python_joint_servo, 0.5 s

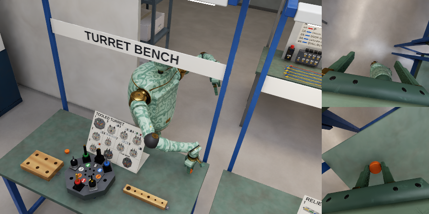R joints 83 39 -103 89 104 -83 78, 490 -222 59, 1 -1 -100, -3 -100 0, 31. L joints 75 86 -46 139 134 -126 112, 338 368 329, 31 11 -95, 30 -95 -1, 110. Torso joints 399. Base. Camera 930 -1331 1511, -42 66 -63, 81 59 7
right.servo_j([1.444, 0.686, -1.792, 1.558, 1.807, -1.442, 1.365])
right.gripper.move(0.031)
left.servo_j([1.302, 1.507, -0.798, 2.421, 2.332, -2.191, 1.946])
left.gripper.move(0.110)
torso.move(0.399)
base.move(0.000, 0.000, 0.000)

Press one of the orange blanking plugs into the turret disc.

right.servo_j([1.473, 1.102, -1.808, 1.927, 1.763, -1.463, 1.325])
right.gripper.move(0.021)
left.servo_j([1.304, 1.506, -0.798, 2.421, 2.335, -2.194, 1.949])
